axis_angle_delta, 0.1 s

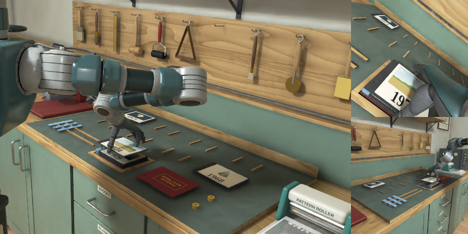R 438 -235 72, 7 8 -99, 84 -54 1, 96, tips 17 -13 123, 24 127 113, 4 113 125, -15 127 113, -28 76 109. Base. Camera -817 -535 612, 95 8 -31, 11 -99 6

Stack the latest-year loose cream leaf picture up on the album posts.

position: 0.2 0.3 -0.5; rotation: 0.14 -0.98 0.17 0.1; thumb: 0.0 0.4 0.1; index: 0.0 0.0 0.0; middle: 0.0 -0.4 0.2; ring: 0.0 0.0 0.0; little: 0.0 0.0 0.0
base: 0.0 0.0 0.0
